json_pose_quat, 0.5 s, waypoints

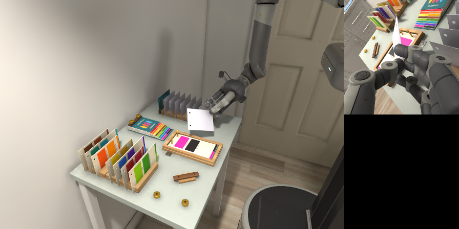R 515 51 110, 48 75 -45, 45 -65 -60, 0, tips 0 -6 174, 30 -4 173, 0 12 179, -30 -3 173. Base. Camera 369 869 599, 32 -79 -53, -93 -37 -1
{"arm": {"position": [0.515, 0.051, 0.110], "rotation": [0.401, -0.845, -0.109, -0.337], "gripper": 0.000, "thumb": [0.000, -0.006, 0.174], "index": [0.030, -0.004, 0.173], "middle": [0.000, 0.012, 0.179], "ring": [-0.030, -0.003, 0.173]}, "base": [0.000, 0.000, 0.000]}

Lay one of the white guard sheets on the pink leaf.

{"arm": {"position": [0.509, 0.104, 0.097], "rotation": [0.489, -0.814, 0.137, -0.282], "thumb": [0.000, 0.007, 0.168], "middle": [0.000, -0.008, 0.170], "ring": [-0.030, -0.002, 0.173]}}
